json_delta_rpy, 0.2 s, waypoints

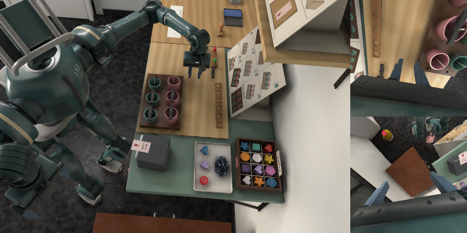R 356 -323 317, 0 0 -100, 0 100 0, 110. L 439 407 114, 0 0 -100, -91 -41 0, 30. Base. Camera 719 -362 1031, -23 49 -84, 88 48 4

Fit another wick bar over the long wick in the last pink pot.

{"right": {"position": {"x": 0.0, "y": 0.1, "z": 0.1}}, "left": {"position": {"x": 15.6, "y": 50.0, "z": -15.1}, "rotation": {"roll": 0.0, "pitch": -0.3, "yaw": -0.3}}, "base": {"forward": -0.1, "left": 0.2, "turn_left": 0.0}}
